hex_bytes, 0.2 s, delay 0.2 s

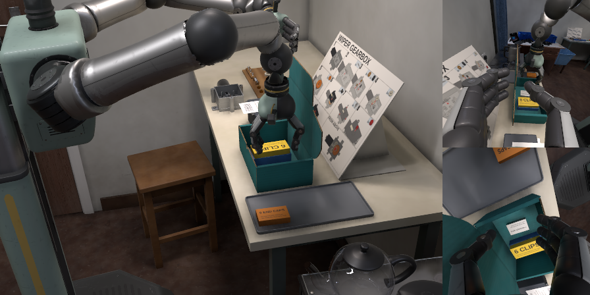R 104 660 1106, 0 100 -1, -99 0 17, 72, tips 0 -45 145, 23 43 146, 0 45 146, -23 43 147. L 148 484 1364, 17 22 -96, -99 0 -17, 26, tips 0 23 145, 23 -20 147, 0 -20 147, -23 -20 147. Base. Camera 1579, -3 51 86, 100 6 0

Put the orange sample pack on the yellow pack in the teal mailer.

9737908097F87FBB186F18008008008008008008007F28008008008008007FE804800800800CB1800800800800800800800800800800800800800800800
